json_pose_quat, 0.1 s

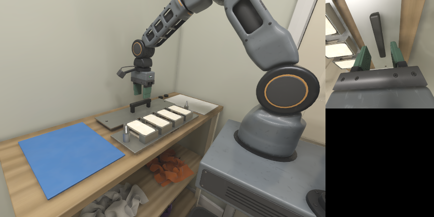R 544 -20 955, 1 0 -100, 99 -10 1, 48. Base. Camera 110 482 1164, 49 -78 -38, -83 -56 7
{"arm": {"position": [0.544, -0.020, 0.955], "rotation": [0.001, 0.743, 0.669, 0.003], "gripper": 0.048}, "base": [0.000, 0.000, 0.000]}

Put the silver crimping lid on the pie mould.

{"arm": {"position": [0.545, -0.016, 0.928], "rotation": [0.000, 0.746, 0.666, 0.002]}}
